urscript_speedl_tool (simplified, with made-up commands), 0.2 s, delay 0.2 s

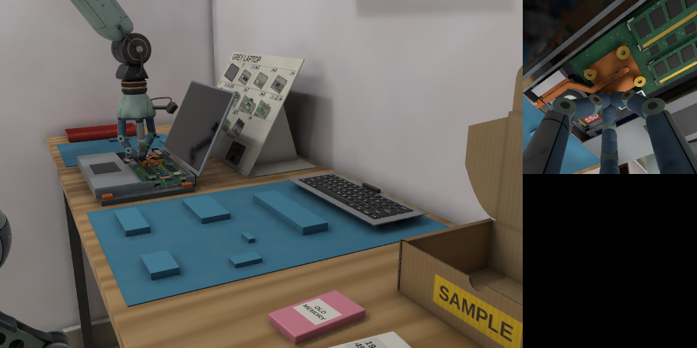R -304 304 1230, 0 100 -1, -61 -1 -79, 0, tips 0 -8 145, 7 4 145, -7 3 145. Base. Camera 345, 0 28 96, 100 2 0

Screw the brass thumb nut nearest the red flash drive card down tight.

speedl(in_tool([0.007, -0.003, 0.007, 0.00, 0.02, -2.18]), a=5)
rq_move(224)
set_thumb([0.000, -0.005, 0.003])
set_index([0.000, 0.000, 0.000])
set_middle([-0.006, 0.007, 0.005])
set_base([0.000, 0.000, 0.00])
